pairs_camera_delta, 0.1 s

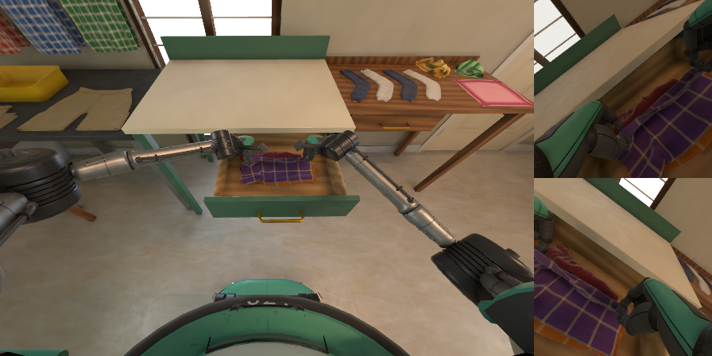R 147 -72 664, -11 51 86, -5 -86 50, 0, tips 15 43 123, 19 53 125, 6 45 63, -10 43 56, -22 42 51. L -58 -72 677, 12 52 85, -18 85 -49, 0, tips 15 -39 124, 17 -53 125, 6 -45 63, -10 -43 56, -22 -42 51. Base. Head 0 48. Camera 1295, 0 -58 -82

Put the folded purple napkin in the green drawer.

R: position x=+0 y=+4 z=+0 rotation rx=+0.5 ry=+0.0 rz=+0.0 thumb thumb_x=+2 thumb_y=+12 thumb_z=-5 index index_x=+1 index_y=-14 index_z=-6 middle middle_x=+0 middle_y=-1 middle_z=+1 ring ring_x=+0 ring_y=+0 ring_z=+0 little little_x=+0 little_y=+0 little_z=+0 | L: position x=+0 y=+4 z=-1 rotation rx=+0.5 ry=+0.0 rz=+0.0 grip=+1 thumb thumb_x=+1 thumb_y=-16 thumb_z=-6 index index_x=+3 index_y=+13 index_z=-6 middle middle_x=+0 middle_y=+0 middle_z=+1 ring ring_x=+0 ring_y=+0 ring_z=+0 little little_x=+0 little_y=+0 little_z=+0 | base forward=+0 left=+0 turn_left=+0.0
